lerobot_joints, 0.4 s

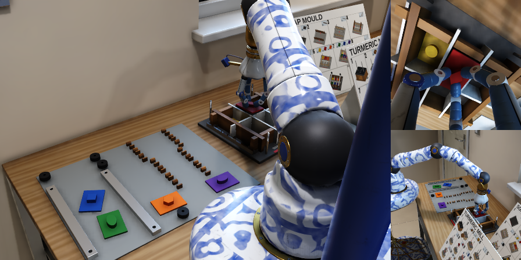R joints 37 63 -22 58 24 66 40, 476 -432 78, -1 7 -100, -15 -99 -6, 19, tips 0 -18 146, 15 8 146, -15 8 145. Torso joints 507. Base. Camera -131 470 662, 57 -62 -54, -73 -68 1
{"j1.pos": 36.6, "j2.pos": 63.3, "j3.pos": -22.1, "j4.pos": 57.8, "j5.pos": 23.9, "j6.pos": 66.1, "j7.pos": 40.0, "grip.pos": 13, "thumb_x.pos": 0.0, "thumb_y.pos": -17.5, "thumb_z.pos": 146.3, "index_x.pos": 15.3, "index_y.pos": 8.3, "index_z.pos": 145.7, "middle_x.pos": -14.9, "middle_y.pos": 8.2, "middle_z.pos": 145.5, "t1.pos": 507.3, "forward.pos": 0.0, "left.pos": 0.0, "turn_left.pos": 0.0}

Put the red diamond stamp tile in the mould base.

{"j1.pos": 36.7, "j2.pos": 64.2, "j3.pos": -21.9, "j4.pos": 57.8, "j5.pos": 24.1, "j6.pos": 65.2, "j7.pos": 39.9, "grip.pos": 3, "thumb_x.pos": 0.0, "thumb_y.pos": -8.8, "thumb_z.pos": 143.1, "index_x.pos": 7.1, "index_y.pos": 1.9, "index_z.pos": 141.7, "middle_x.pos": -7.4, "middle_y.pos": 1.6, "middle_z.pos": 140.8, "t1.pos": 507.3, "forward.pos": 0.0, "left.pos": 0.0, "turn_left.pos": 0.0}
